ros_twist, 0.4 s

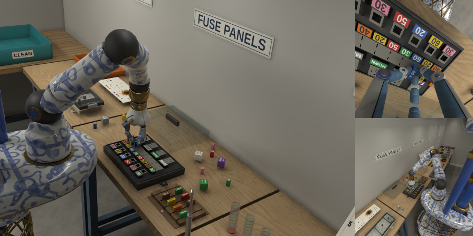R 397 10 70, -1 2 -100, 0 100 2, 2, tips 0 -13 144, 4 5 144, -5 5 144. Base. Camera -241 -1103 874, 52 71 -48, 82 -56 7

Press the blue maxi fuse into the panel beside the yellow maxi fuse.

twist: {linear: {x: 0.000, y: -0.001, z: -0.008}, angular: {x: 0.00, y: 0.00, z: 0.00}}
gripper: {position: 0.050}
thumb: {thumb_x: 0.000, thumb_y: 0.000, thumb_z: 0.000}
index: {index_x: 0.000, index_y: 0.000, index_z: 0.000}
middle: {middle_x: 0.000, middle_y: 0.000, middle_z: 0.000}
cmd_vel: {linear: {x: 0.000, y: 0.000}, angular: {z: 0.000}}
